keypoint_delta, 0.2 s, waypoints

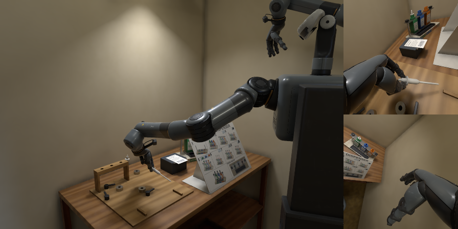R 540 -38 1251, 36 92 -18, -11 23 97, 96, tips 17 -13 122, 29 106 123, 6 107 125, -18 107 121. L -110 539 1123, 29 96 -3, 6 -5 -100, 0, tips 16 -34 123, 24 -56 125, 6 -45 63, -13 -42 57. Base. Camera 653, 0 23 97, 100 1 0

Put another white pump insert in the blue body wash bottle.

R500500500t500500500i500500500m500500500r500500500 L516486532483503492489503501t503490497i499509497m500500500r500501501 B500500500
